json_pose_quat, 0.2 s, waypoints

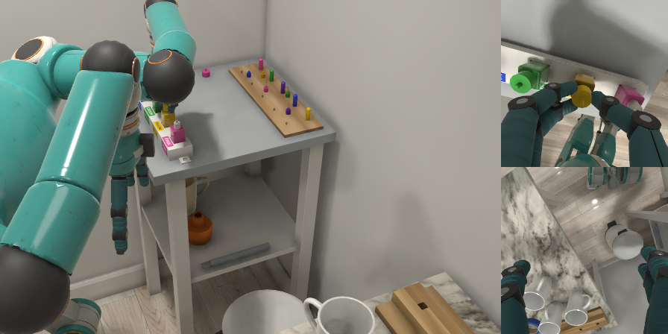R 331 -184 241, 0 0 -100, 0 100 0, 126, tips 0 -75 146, 12 74 147, -12 74 147. L 317 370 88, 0 -1 -100, 61 -79 1, 13, tips 0 15 145, 12 -16 146, -12 -14 146. Base. Camera 504 -875 847, 1 80 -60, 100 0 2
{"right": {"position": [0.331, -0.184, 0.241], "rotation": [0.001, 0.000, 1.000, 0.000], "gripper": 0.126, "thumb": [0.000, -0.075, 0.146], "index": [0.012, 0.074, 0.147], "middle": [-0.012, 0.074, 0.147]}, "left": {"position": [0.317, 0.370, 0.088], "rotation": [0.004, 0.947, 0.320, -0.001], "gripper": 0.013, "thumb": [0.000, 0.015, 0.145], "index": [0.012, -0.016, 0.146], "middle": [-0.012, -0.014, 0.146]}, "base": [0.000, 0.000, 0.000]}

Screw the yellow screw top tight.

{"right": {"rotation": [0.000, 0.000, 1.000, 0.000]}, "left": {"position": [0.317, 0.369, 0.087], "rotation": [0.003, 0.995, 0.095, -0.002], "gripper": 0.000, "thumb": [0.000, 0.002, 0.140], "index": [0.012, -0.006, 0.143], "middle": [-0.012, -0.005, 0.143]}}
